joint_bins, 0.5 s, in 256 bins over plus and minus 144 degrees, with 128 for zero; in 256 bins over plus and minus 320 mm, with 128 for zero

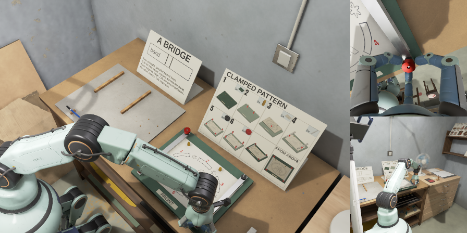R joints 59 44 65 11 65 85, 316 -536 44, 1 -1 -100, -85 -53 0, 30, tips 0 -23 132, 19 12 132, -19 11 132. Torso joints 149. Base. Camera -45 -781 1147, 44 45 -78, 72 -70 1

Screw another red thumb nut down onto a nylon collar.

128 128 128 129 128 70 54 128 128 128 128 128 128 128 128 128 128 128 128 128
